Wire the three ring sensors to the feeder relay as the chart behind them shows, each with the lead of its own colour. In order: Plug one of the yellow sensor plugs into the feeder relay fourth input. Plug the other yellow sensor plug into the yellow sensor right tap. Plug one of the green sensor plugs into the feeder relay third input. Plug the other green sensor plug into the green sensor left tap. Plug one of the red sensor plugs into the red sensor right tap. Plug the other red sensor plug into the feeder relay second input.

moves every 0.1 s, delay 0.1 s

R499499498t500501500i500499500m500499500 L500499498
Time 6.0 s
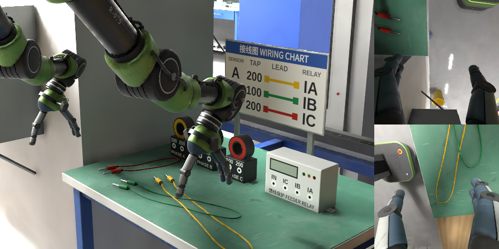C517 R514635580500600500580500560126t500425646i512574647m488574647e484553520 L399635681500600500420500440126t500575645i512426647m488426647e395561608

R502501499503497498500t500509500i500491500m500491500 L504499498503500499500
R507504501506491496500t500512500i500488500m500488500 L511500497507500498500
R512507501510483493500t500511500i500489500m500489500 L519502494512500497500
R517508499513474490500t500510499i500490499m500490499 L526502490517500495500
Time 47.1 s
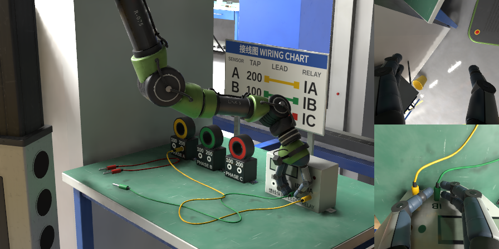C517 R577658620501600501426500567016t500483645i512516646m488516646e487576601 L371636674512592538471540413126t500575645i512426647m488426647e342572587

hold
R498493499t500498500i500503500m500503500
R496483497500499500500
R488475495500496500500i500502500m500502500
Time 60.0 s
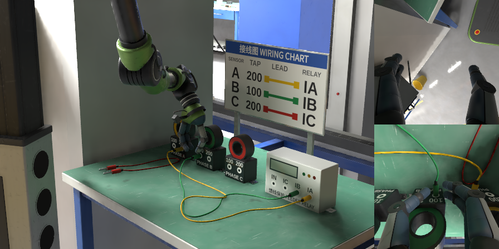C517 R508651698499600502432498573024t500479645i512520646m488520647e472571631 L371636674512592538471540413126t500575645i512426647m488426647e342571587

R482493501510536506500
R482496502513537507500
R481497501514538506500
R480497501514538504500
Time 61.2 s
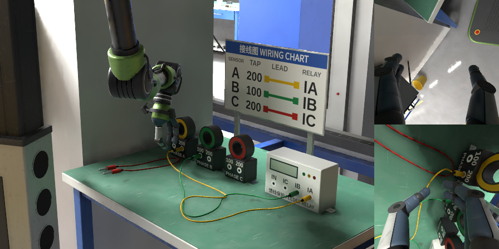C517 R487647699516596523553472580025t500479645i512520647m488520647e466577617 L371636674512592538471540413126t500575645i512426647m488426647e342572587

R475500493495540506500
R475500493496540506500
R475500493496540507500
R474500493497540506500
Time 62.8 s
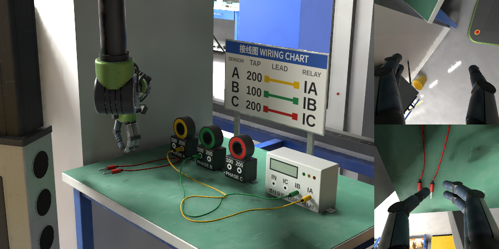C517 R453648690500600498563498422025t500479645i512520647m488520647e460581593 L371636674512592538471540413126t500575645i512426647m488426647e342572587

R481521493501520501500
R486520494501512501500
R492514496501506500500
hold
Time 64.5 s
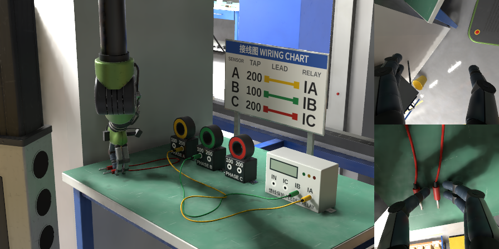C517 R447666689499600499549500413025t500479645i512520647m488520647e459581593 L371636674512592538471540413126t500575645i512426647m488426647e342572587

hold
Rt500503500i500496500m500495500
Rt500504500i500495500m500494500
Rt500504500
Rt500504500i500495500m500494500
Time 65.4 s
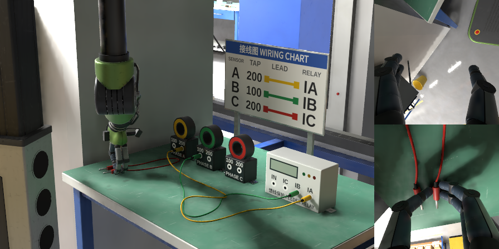C517 R447666689499600499549500413011t500485645i512513647m488512647e459581593 L371636674512592538471540413126t500575645i512426647m488426647e342572587

R500502499t500505498i500497498m500496498
Rt500515493i500490495m500488494
Rt500525488i500483492m500481491
Rt500525486i500481491m500480490
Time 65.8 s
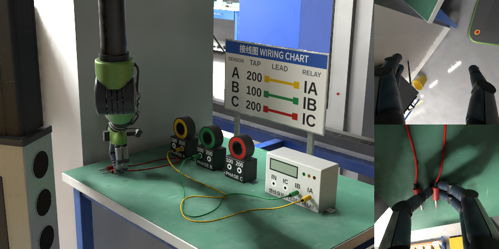C517 R447666689499600499549500413008t500486645i512510646m488510646e459581593 L371636674512592538471540413126t500575645i512426647m488426647e342572587

Rt500524487
hold
hold
hold
R500490498500499500500
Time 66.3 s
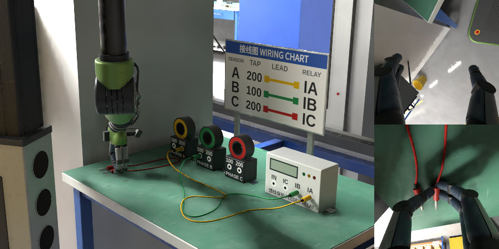C517 R447666689499600499549500413005t500488644i512510646m488510646e459581593 L371636674512592538471540413126t500575645i512426647m488426647e342572587

R502480498500497500500
R507470497500491500500
R514468496499484500500
R522471494498474499500
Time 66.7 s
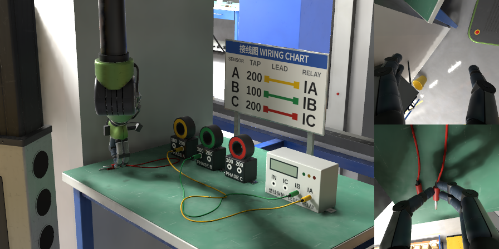C517 R448660688499600499554500416005t500488644i512510646m488510646e460581591 L371636674512592538471540413126t500575645i512426647m488426647e342572587

R528475494498467498500
R533480494497462496500
R534484494497460495500
R534488493497460494500
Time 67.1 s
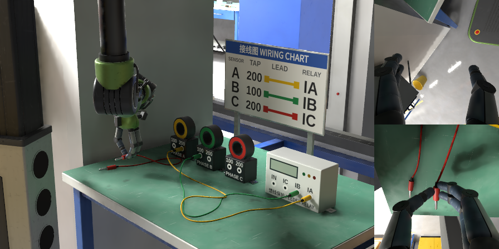C517 R457652686503600497581496441005t500488644i512510646m488510646e460581592 L371636674512592538471540413126t500575645i512426647m488426647e342572587

R534492492497460494500
R534495490498460493500
R534497489499460493500
R533497488500460492500
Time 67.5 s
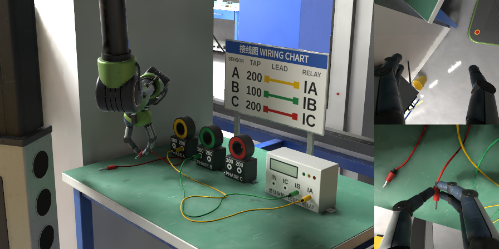C517 R469649684511599498598489484005t500488644i512510646m488510646e461580598 L371636674512592538471540413126t500575645i512426647m488426647e342572587

R533498489500460492500
R533497488501461491500
R532498487502461491500
R532498486503461491500
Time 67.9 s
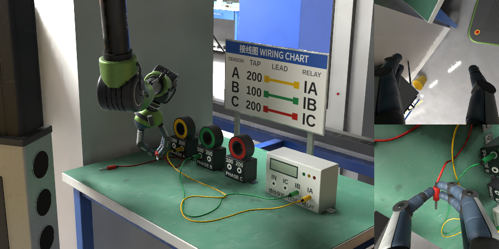C517 R480648680519598507594480529005t500488644i512510646m488510646e462580599 L371636674512592538471540413126t500575645i512426647m488426647e342572587

R532498485504461492500
R533498484505461492500
R533498483505460493500
R533498482504460495500
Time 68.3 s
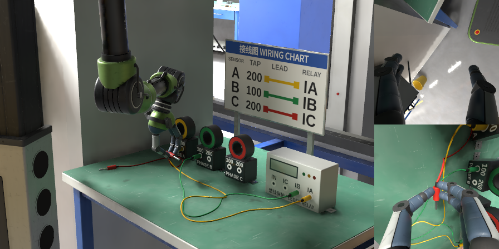C517 R491648676522595522570469565005t500488644i512510646m488510646e461581596 L371636674512592538471540413126t500575645i512426647m488426647e342572587

R533498482502460497500
R532499481499460498500
R532499481496460499500
R532499481493460500500
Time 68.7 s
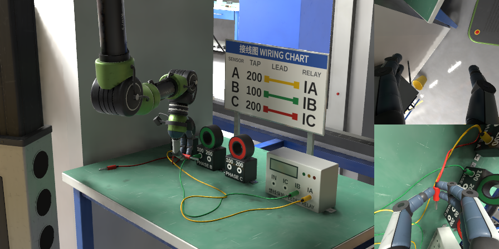C517 R502647670512594532532466588005t500488644i512510646m488510646e460581592 L371636674512592538471540413126t500575645i512426647m488426647e342572587

R533500482491461500500
R532501482489461499500
R531501482487462498500
R529501480486462496500
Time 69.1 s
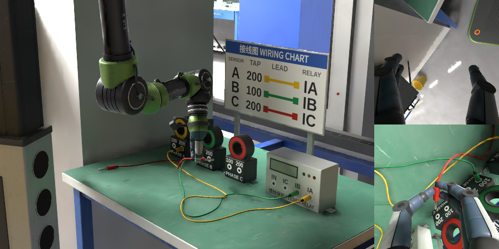C517 R513648664498597525489475596005t500488644i512510646m488510646e463580596 L371636674512592538471540413126t500575645i512426647m488426647e342572587

R526501478485464494500
R522501478487467493500
R519501480489470493500
R518506486493474495500
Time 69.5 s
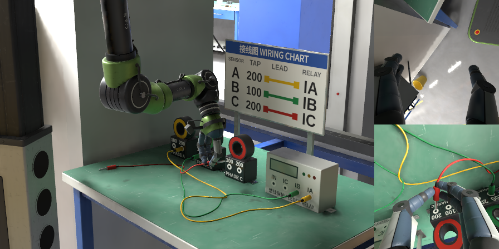C517 R522648656497600507450492586005t500488644i512510646m488510646e465580598 L371636674512592538471540413126t500575645i512426647m488426647e342572587

R519512493495478496500
R519519501497484497500
R518523508499489498500
R514520509500494498500
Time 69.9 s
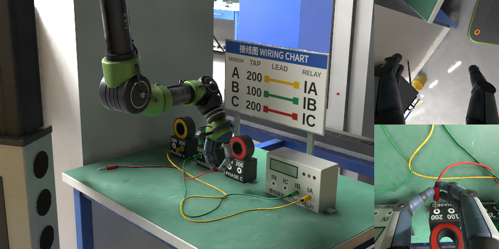C517 R528653654500600501430499572005t500488644i512510646m488510646e465580598 L371636674512592538471540413126t500575645i512426647m488426647e342572587

R510515508500496499500
R505508504
hold
hold
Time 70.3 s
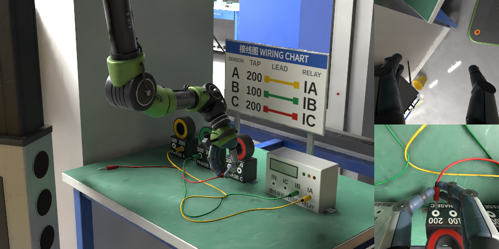C517 R532658657501600500427500568005t500488644i512510646m488510646e468580602 L371636674512592538471540413126t500575645i512426647m488426647e342572587

hold
hold
hold
R502499501500499501500
R505499503499499501500
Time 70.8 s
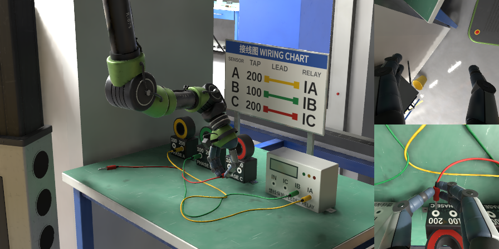C517 R532658657501600501427500568005t500488644i512510646m488510646e468580602 L371636674512592538471540413126t500575645i512426647m488426647e342572587

R509498506499499501500
R511499508
R512499509
R512499510
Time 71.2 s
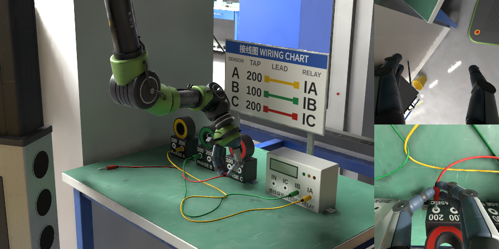C517 R535658659500600500426500567005t500488644i512510646m488510646e470579605 L371636674512592538471540413126t500575645i512426647m488426647e342572587

R512499510
R513499511
R513499511
R513499511
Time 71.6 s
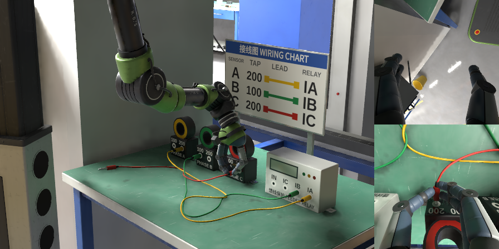C517 R538658662499600499426500567005t500488644i512510646m488511646e474578609 L371636674512592538471540413126t500575645i512426647m488426647e342572587

R514498512
R515498513
R512499510
R508499506
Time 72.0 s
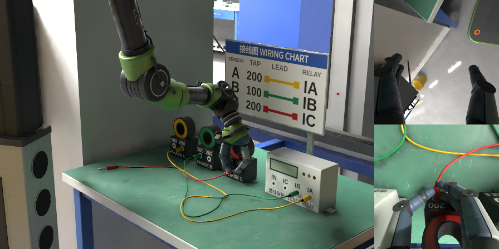C517 R541658664499600499426500567005t500489643i512510646m488511646e477576613 L370636674512592538471540413126t500575645i512426647m488426647e342572587

R505498504
R502498501
R499499499
R497499497
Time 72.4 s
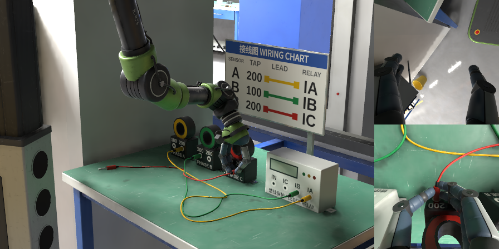C517 R541658664499600499426500567005t500489643i512510646m488511646e477576613 L371636674512592538471540413126t500575645i512426647m488426647e342572587

hold
hold
Rt500517492i500485493m500483492
Rt500515493i500487494m500485493
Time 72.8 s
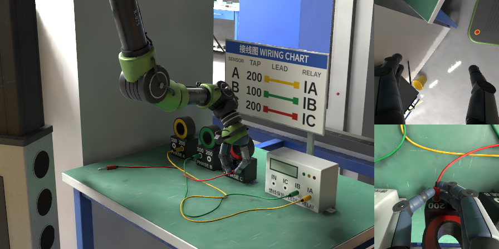C517 R540658664500600500426500567005t500489643i512510646m488511646e476577611 L371636674512592538471540413126t500575645i512426647m488426647e342572587

Rt500516493i500486494m500484493
Rt500519491i500484493m500482492
R499499499t500520490i500483492m500481491
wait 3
R499499499
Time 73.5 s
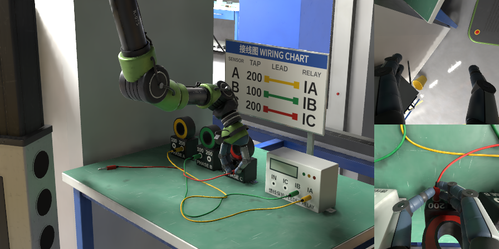C517 R540658664500600500426500567005t500488643i512510646m488511646e476577611 L371636674512592538471540413126t500575645i512426647m488426647e342571587

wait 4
Rt500513494i500489495m500488494
Rt500501500i500500499m500499499
Rt500494502i500507501m500506500
Rt500493502i500507501m500506500
Rt500493502i500507501m500506500
Rt500497501i500503500m500503500
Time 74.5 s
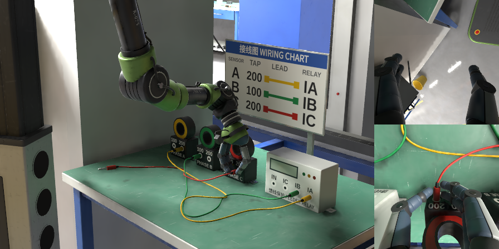C517 R540658664500600500426500567017t500483645i512516647m488516646e476577611 L371636674512592538471540413126t500575645i512426647m488426647e342571587

Rm500501500
R499497499t500498500i500502500m500503500
R497488497
R494479495500503500500i500502500m500502500
R488473493501510501500
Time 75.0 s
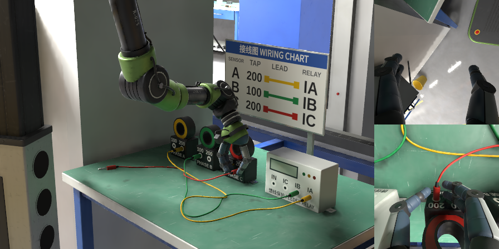C517 R540657664500600500426500567023t500479646i512519647m488520646e475577611 L371636674512592538471540413126t500575645i512426647m488426647e342572587

R482474494502519502500
R475482498505528504500
R471489505508533505500
R468496513511536506500
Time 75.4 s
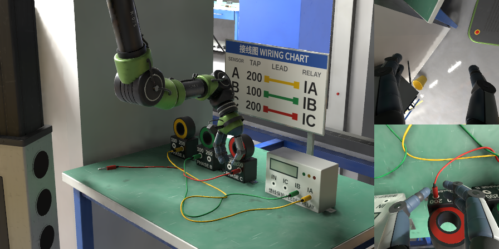C517 R535649662498600502439497579025t500479646i512520647m488520647e473578608 L371636674512592538471540413126t500575645i512426647m488426647e342572587

R467499518513536506500
R466499517514537504500
R465498513514537503500
R464497510513538501500
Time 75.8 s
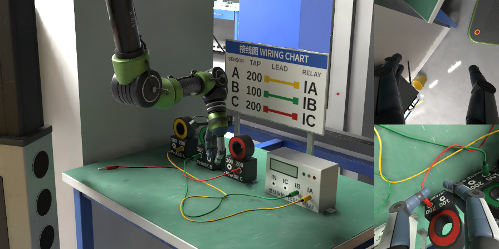C517 R524648668497598518477482596025t500479646i512520647m488520647e471579606 L371636674512592538471540413126t500575645i512426647m488426647e342572587

R463497510512538500500
R462498511510538499500
R462499513507539499500
R462499512504539500500
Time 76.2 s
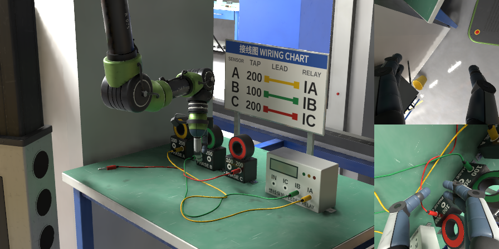C517 R512647672508595530519469593025t500479646i512520647m488520647e465580599 L371636674512592538471540413126t500575645i512426647m488426647e342572587

R462500512501540501500
R462500510499539503500
R462500510497539504500
R462500509497539506500
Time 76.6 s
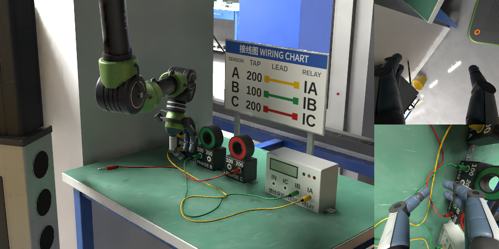C517 R500647676522594526558466574025t500479646i512520647m488520647e462580597 L371636674512592538471540413126t500575645i512426647m488426647e342572587

R462500509496539506500
R463501508496539507500
R463501509497539508500
R464501509498539509500
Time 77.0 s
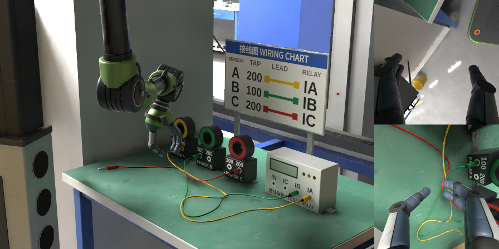C517 R487647679525596511587473542025t500479646i512520647m488520647e462580599 L371636674512592538471540413126t500575645i512426647m488426647e342572587

R464500510499539508500
R464500510500539508500
R464500510501539507500
R463501510501539507500
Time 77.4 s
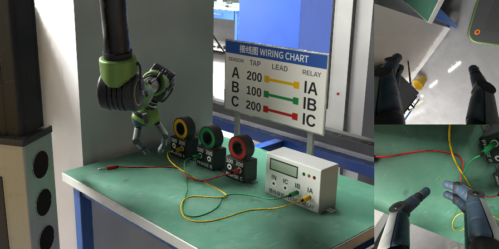C517 R475648683518598499598482499025t500479646i512520647m488520647e462580600 L371636674512592538471540413126t500575645i512426647m488426647e342572587

R463501510502539507500
R464501512503539507500
R465500514504539506500
R466498517505539506500
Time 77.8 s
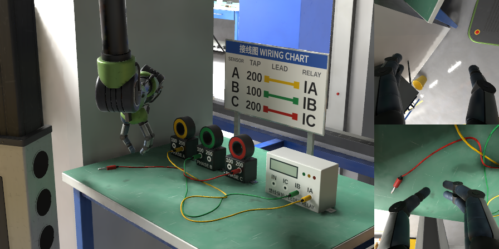C517 R463648686509599494589489456025t500479646i512520647m488520647e461580597 L371636674512592538471540413126t500575645i512426647m488426647e342572587

R467497519505539505500
R468498520505538504500
R468501518504535503500
R470511512503528502500
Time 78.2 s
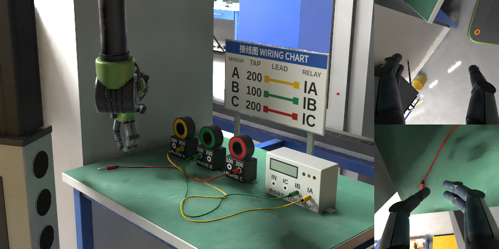C517 R451648693501600496561496421025t500479646i512520647m488520647e460581595 L371636674512592538471540413126t500575645i512426647m488426647e342572587

R474519505502521501500
R482521500502512501500
R489516498501506500500
hold
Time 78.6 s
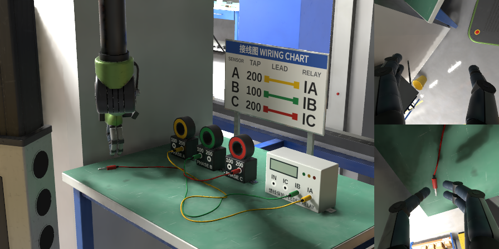C517 R442653696499600499537499407025t500479646i512520647m488520647e459581596 L371636674512592538471540413126t500575645i512426647m488426647e342572587

R498504498500501500500
hold
R500500499
hold
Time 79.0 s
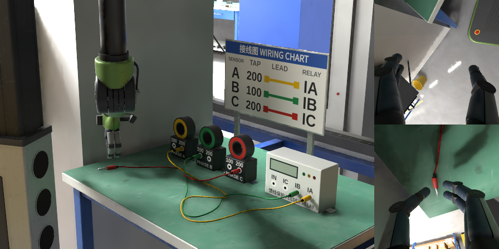C517 R441655696499600499535500406025t500479646i512520647m488520647e459580596 L371636674512592538471540413126t500575645i512426647m488426647e342572587

hold
R501506501501499500500
R502516503501497500500
R502524503500496500500
R502526502
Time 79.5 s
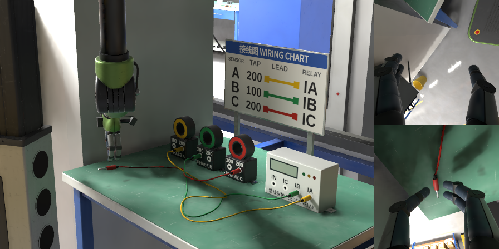C517 R441658697499600500536500407025t500479646i512520647m488520647e459580597 L371636674512592538471540413126t500575645i512426647m488426647e342572587

R501523501500498500500
R500517500
R500511499
hold
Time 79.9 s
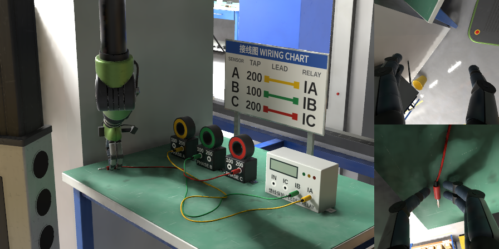C517 R442666697499600499539500408025t500479646i512520647m488520647e458580601 L371636674512592538471540413126t500575645i512426647m488426647e342572587

R500502498t500499500
Rt500501500i500499500m500499500
Rt500505500i500495500m500495500
hold
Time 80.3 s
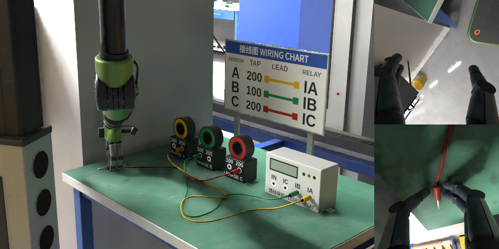C517 R442666697499600500539500408024t500479646i512520647m488520647e458580601 L371636674512592538471540413126t500575645i512426647m488426647e342572587

Rt500505500i500495500m500495500
Rt500505500i500495500m500495500
Rt500505500i500495500m500495500
Rt500505500i500495500m500495500
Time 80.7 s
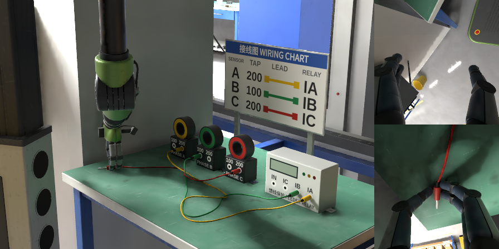C517 R442666698499600500539501408012t500485646i512514647m488514647e458580601 L371636674512592538471540413126t500575645i512426647m488426647e342572587

Rt500501500i500495500m500495500
Rt500506497i500496498m500495498
Rt500517492i500489495m500488495
Rt500526486i500482491m500482491
